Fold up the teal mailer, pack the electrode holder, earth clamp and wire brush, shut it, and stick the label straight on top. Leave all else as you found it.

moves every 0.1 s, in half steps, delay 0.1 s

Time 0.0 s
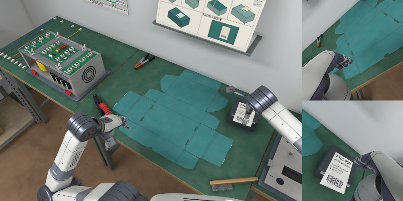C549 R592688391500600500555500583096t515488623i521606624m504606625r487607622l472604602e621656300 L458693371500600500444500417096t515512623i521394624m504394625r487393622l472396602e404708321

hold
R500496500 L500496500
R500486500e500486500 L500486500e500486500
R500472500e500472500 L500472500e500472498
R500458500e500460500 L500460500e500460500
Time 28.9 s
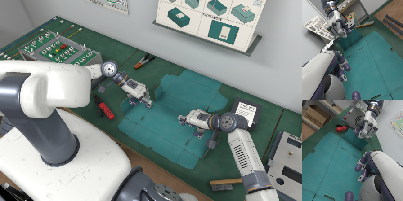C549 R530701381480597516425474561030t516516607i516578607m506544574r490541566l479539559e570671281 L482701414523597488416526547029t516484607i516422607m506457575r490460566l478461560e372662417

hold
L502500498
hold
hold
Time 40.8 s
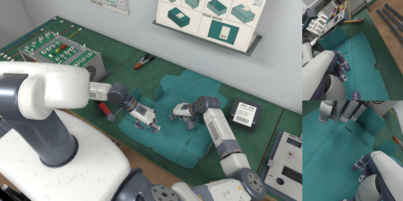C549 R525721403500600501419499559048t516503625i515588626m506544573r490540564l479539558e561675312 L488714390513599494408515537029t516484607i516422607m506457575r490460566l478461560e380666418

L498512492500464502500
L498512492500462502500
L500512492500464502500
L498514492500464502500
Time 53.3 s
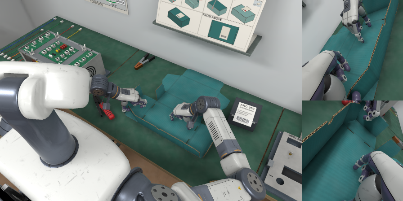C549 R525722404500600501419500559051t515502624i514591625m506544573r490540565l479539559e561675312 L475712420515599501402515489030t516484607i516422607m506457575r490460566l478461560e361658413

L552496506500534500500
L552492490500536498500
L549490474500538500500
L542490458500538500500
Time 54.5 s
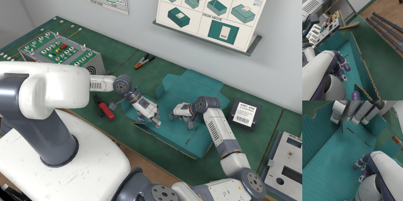C549 R525722404500600501419500559051t515502624i515591625m506544573r490540565l479539559e561675312 L490712395513599491419515556029t515484607i516422607m506457575r490460566l478461560e385663421

L500506496
hold
L502502502
R502518494t501507501i501493501 L502496504t499505504i499495506
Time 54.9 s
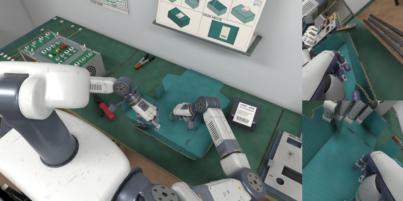C549 R525722404500600501419500559051t515502624i515591625m506544573r490540565l479539559e561675312 L489712393512599491420515558029t516483607i516422607m506457575r490460566l478461560e385664421

R508480490498504500500t501519500i501481500m500500499r500501498l500500499 L505470516504500504500t500512515i499486517
R513436483498508500500t502533497i503467497m500500497r500500497l501500497e527472483 L507444532506500508500t499523517i500473515
R517404475502516502500t503540491i504461491e537462468 L520442543507498512500t499527510i500478508
R518408457502522504500t503537488i504466488m500500497r500500497l501501497 L530458549507498512500t502519502
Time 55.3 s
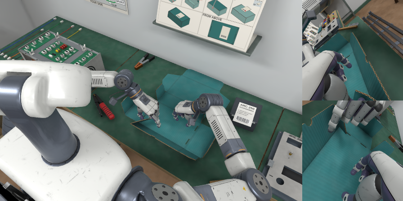C549 R527713401500600500422500563016t516525623i516567624m506544571r490540563l479539557e564673310 L491705398508599494419511558056t516500623i515400624m506457575r490460566l478461560e387661423

R523434439504528504500t499493503i498505503m500500504r500500503l500500503 L542482550506498510500t500507500
R529460427506532506500t498484506 L550502548506496508500t500501500
R528474421506536508500t500498502i500500502m500500502r500500502l500500502 L554522538506496508500
R526476417506538506500t499495501i499506501m500500502r500500502l500500502 L553536526504498506500
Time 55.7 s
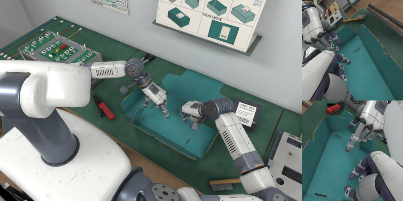C549 R532700388497600504438495578009t515529624i516563625m506544574r490540565l479539559e571667294 L500702409502600498417502556072t516512623i515395623m506457575r490460566l478461560e398657426

R515486435504528504500i499504501m500500501l500500501 L533534511
R505496470 L510518502502500500500
Rt500497501 L500506502
R498502504500500500500i500501500
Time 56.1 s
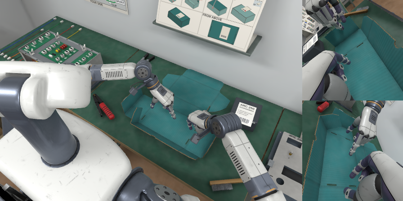C549 R534697377496600508451491587012t515528624i515566625m507544574r491540566l479539560e574664276 L505707411499600500417500556072t516512623i515395623m506457575r490460566l478461560e406660425

hold
hold
hold
R500500500
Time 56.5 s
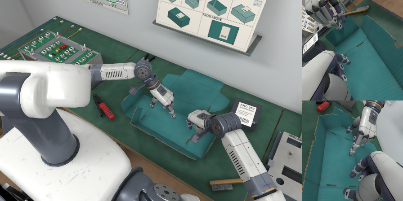C549 R534697378496600508451491587013t515527624i515566625m507544574r491540566l479539560e574664277 L505707411500600500417500556072t516512623i515395623m506457575r490460566l478461560e406660425

R500498490500506500500 L502508500
R500496464502516502500 L506524496
R495500440504526502500 L508540492
R483504427506532502500 L506546494
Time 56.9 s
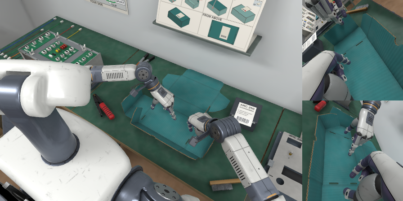C549 R534697373496599509459490590013t515527624i515566625m507544574r490540566l479539560e574662272 L506711411500600500417500556072t516512623i515395623m506457575r490460566l478461560e406661425

R473512425506536502500 L502546496
R467522425506538502500 L500542500
R467542439504532502500 L500536502
R474572461502524502500 L500528502
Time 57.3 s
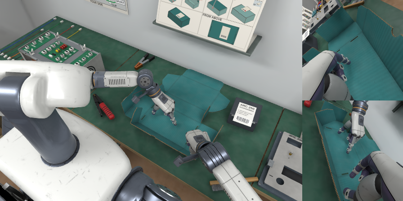C549 R529701357498599515484485598013t515527624i515566625m507544574r491540566l479539560e571657254 L507720410500600500417500556072t516512623i515395623m506457575r490460566l478461560e408665423

R492582490502514502500 L500524500
R511562522500506500500 L500522500
R524526541 L500524500
R534488546500496500500 Lt499498501
